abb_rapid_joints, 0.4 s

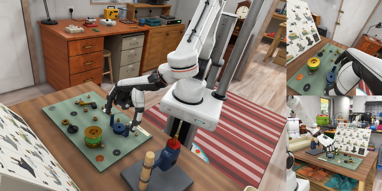R joints 0 -1 126 -68 69 120, 529 -156 70, 30 -7 -95, -24 -97 -1, 69, tips 21 5 177, 21 128 178, 9 62 106, -14 57 93, -31 56 85. Torso joints 440. Base. Camera 1015 96 520, -79 -30 -53, -43 89 15
MoveAbsJ [-0.5,-0.7,126.4,-67.9,68.5,120.0], vmax, fine, tool0;
g_MoveTo 69.1;
Set_thumb [21.4,4.6,176.5];
Set_index [21.1,128.2,177.8];
Set_middle [9.2,61.9,105.6];
Set_ring [-14.1,57.0,93.4];
Set_little [-30.5,55.6,84.6];
Set_torso [439.6];
Set_base [0.0,0.0,0.0];

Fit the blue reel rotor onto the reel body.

MoveAbsJ [-0.5,1.3,127.6,-68.9,66.2,123.9], vmax, fine, tool0;
g_MoveTo 68.8;
Set_thumb [21.3,4.7,176.5];
Set_index [20.8,128.1,177.7];
Set_middle [9.2,61.9,104.9];
Set_ring [-14.1,56.9,93.5];
Set_little [-29.6,54.9,84.8];
Set_base [-0.1,0.0,0.0];
